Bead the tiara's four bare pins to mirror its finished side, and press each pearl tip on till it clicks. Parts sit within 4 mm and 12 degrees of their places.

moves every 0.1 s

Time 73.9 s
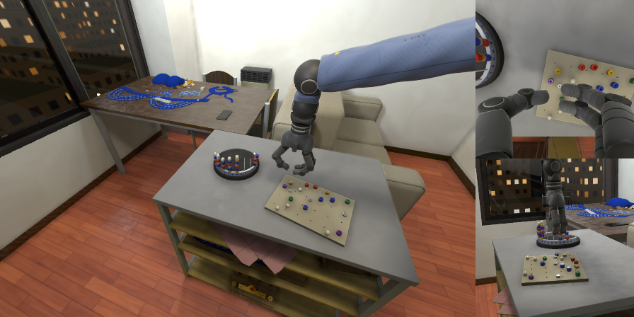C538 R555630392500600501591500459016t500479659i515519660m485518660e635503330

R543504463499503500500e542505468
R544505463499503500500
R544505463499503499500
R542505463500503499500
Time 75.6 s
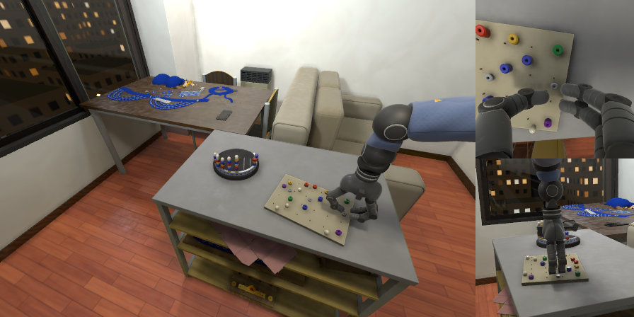C538 R596648357500600500587500451016t500479659i515519660m485518660e673518297

R499502500501498499500
R499507500501496499500e502510502
R499510500500496500500e504517502
R499510500e505519501
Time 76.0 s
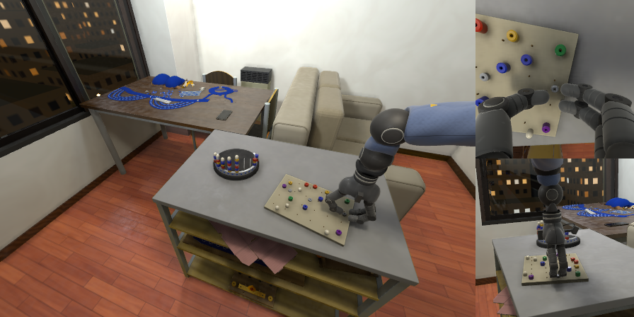C538 R596651358501600500590500456016t500479659i515519660m485518660e673521298

R499506500e504513500
hold
R498499499
hold
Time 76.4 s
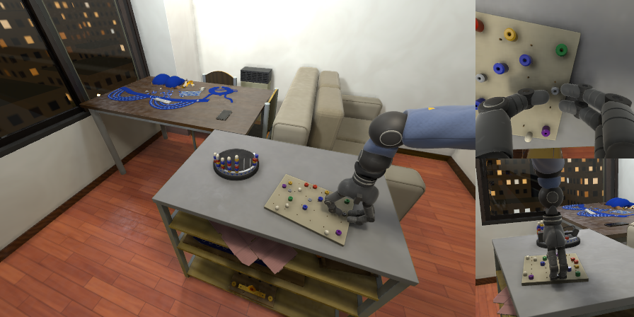C538 R596653358501600500590500456016t500479659i515519660m485518660e674524298

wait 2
Rt500506499i500495500m500496500
hold
Ri500495500m500496500
Rt500499500i500499500m500499500
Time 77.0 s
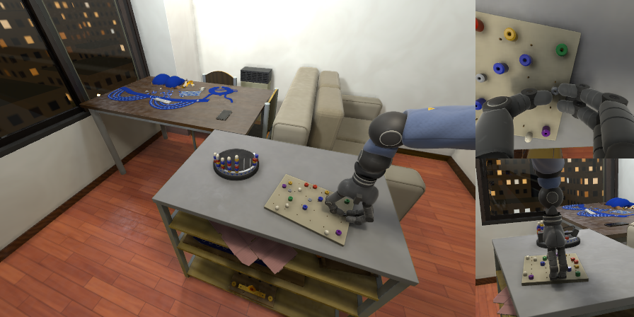C538 R596653358500600500590500456007t500485658i515515660m485514660e674524298

Rt500501499i500499499m500499499
Rt500503498i500497498m500497499
Rt500504498
hold
